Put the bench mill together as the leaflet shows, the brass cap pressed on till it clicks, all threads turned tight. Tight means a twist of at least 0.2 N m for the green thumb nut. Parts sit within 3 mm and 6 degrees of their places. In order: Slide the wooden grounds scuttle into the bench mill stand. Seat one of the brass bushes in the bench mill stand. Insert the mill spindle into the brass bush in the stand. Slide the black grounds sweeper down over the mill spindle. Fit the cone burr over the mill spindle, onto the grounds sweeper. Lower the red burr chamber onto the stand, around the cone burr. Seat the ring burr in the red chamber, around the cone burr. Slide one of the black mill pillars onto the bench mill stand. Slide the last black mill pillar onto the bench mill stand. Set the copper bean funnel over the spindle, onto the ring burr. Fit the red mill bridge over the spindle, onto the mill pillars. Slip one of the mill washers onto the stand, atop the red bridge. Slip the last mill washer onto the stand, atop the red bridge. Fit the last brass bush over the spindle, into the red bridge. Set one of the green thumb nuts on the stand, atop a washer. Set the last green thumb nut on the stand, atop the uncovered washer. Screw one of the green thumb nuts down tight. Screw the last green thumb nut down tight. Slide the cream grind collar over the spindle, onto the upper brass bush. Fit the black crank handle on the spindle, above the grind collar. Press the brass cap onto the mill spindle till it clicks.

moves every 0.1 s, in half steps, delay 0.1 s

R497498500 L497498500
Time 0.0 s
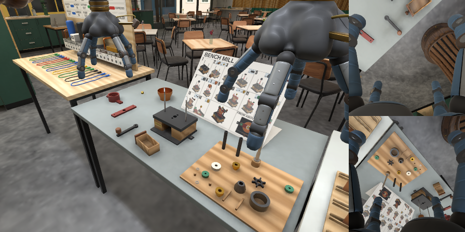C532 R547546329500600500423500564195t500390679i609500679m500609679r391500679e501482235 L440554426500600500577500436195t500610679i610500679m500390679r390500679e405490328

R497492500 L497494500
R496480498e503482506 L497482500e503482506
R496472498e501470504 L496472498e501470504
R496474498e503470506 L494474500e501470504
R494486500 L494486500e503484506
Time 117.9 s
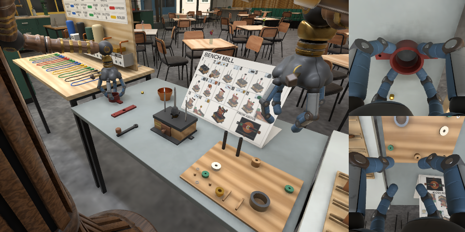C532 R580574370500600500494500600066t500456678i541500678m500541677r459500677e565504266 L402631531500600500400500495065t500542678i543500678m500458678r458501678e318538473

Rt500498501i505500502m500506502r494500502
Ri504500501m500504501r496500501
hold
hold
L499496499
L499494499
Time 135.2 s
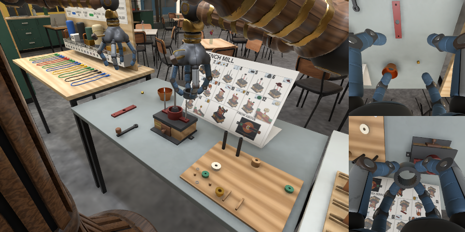C532 R511575428500600499487501599049t500466679i535500679m500535678r466500678e576516348 L425574509500600500400500495115t500567679i567500679m500433679r433500679e321495497

R452454575503508500500e486452604
R452466575503510500500e473478596
R455482570501508501500e468492585
R469512546501506501500
R486534520
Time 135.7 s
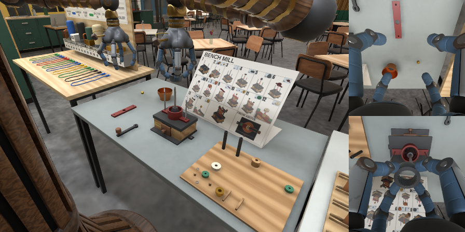C532 R499569448500600499494501600049t500466679i535500679m500535678r466500678e570509372 L425574509500600500400500495115t500567679i567500679m500433679r433500679e321495497

R497526503
hold
R500498494
hold
hold
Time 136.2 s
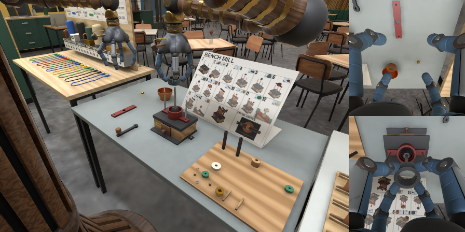C532 R499573448500600500495500600049t500466679i535500679m500535678r466500678e569512372 L425574509500600500400500495115t500567679i567500679m500433679r433500679e321495497

hold
R502498496
R503498495
hold
hold
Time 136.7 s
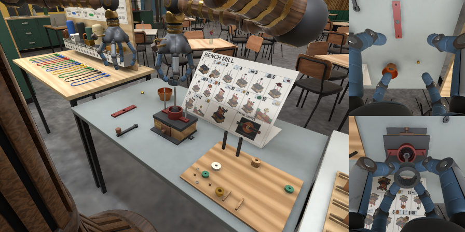C532 R499573448500600500494500600049t500466679i535500679m500535678r466500678e569512371 L425574509500600500400500495115t500567679i567500679m500433679r433500679e321495497

hold
R500510497
R503524497
R503542497
R502552496e493520495
R500558497
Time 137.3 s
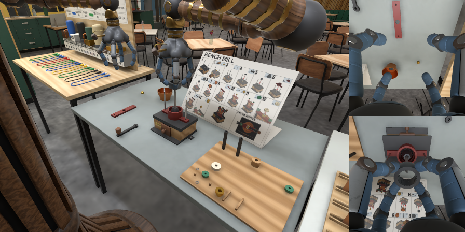C532 R499581448500600500495500600049t500466679i535500679m500535678r466500678e568516370 L425574509500600500400500495115t500567679i567500679m500433679r433500679e321495497

R500560497
R500562497
R502560496501500499500
R500556497e490524495
R499552496e492520497
